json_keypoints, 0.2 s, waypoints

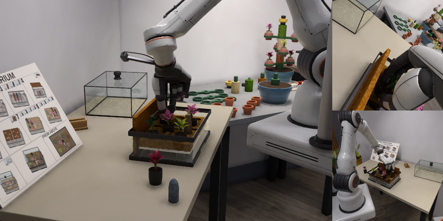R 434 290 98, 0 0 -100, 55 -84 0, 24, tips 21 43 176, 34 88 178, 9 89 177, -14 61 80, -31 59 72. Base. Camera -567 1185 526, 71 -64 -30, -67 -74 0
{"arm": {"points": [434.7, 290.6, 217.6, 422.2, 308.6, 97.6, 446.3, 271.8, 97.6], "thumb": [20.9, 43.1, 175.9], "index": [33.7, 88.1, 177.7], "middle": [8.6, 88.6, 176.9], "ring": [-14.0, 61.0, 79.6], "little": [-31.1, 59.2, 72.4]}, "base": [0.0, 0.0, 0.000]}

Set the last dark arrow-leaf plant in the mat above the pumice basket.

{"arm": {"points": [434.5, 290.8, 211.2, 426.0, 302.5, 91.2, 441.9, 278.2, 91.2], "thumb": [21.6, 51.0, 173.9], "index": [32.9, 83.1, 176.4], "middle": [8.5, 86.6, 176.4], "ring": [-14.4, 60.7, 79.6], "little": [-30.4, 58.9, 72.9]}, "base": [0.1, -0.1, 0.000]}
